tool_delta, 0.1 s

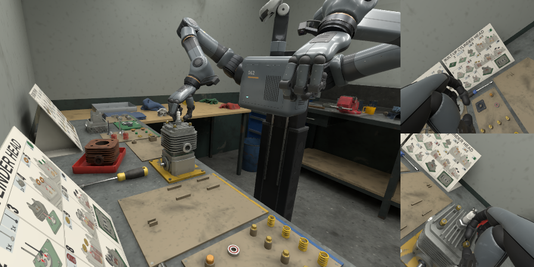R -64 202 805, 0 100 0, -76 0 -65, 6, tips 17 30 108, 25 63 109, 6 43 74, -13 40 66. L 203 62 440, 0 100 0, 77 0 64, 6, tips 17 -30 108, 25 -62 109, 6 -44 75, -13 -40 66. Base. Camera 379, 1 29 96, 100 -4 0

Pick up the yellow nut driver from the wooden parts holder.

R500500491500500500501t500500500i500500500m500500501r500500500 L501500500500500500499t500500500i500501500m500501500r500500499 B500500500
